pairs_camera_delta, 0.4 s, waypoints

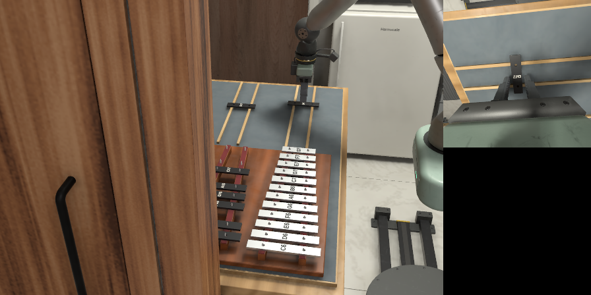R 268 -169 1760, 3 85 53, -20 53 -83, 32. Base. Camera 1714, -3 -85 -53

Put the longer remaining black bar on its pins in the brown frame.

position x=+0 y=+21 z=+13 rotation rx=+0.1 ry=+0.4 rz=+0.3
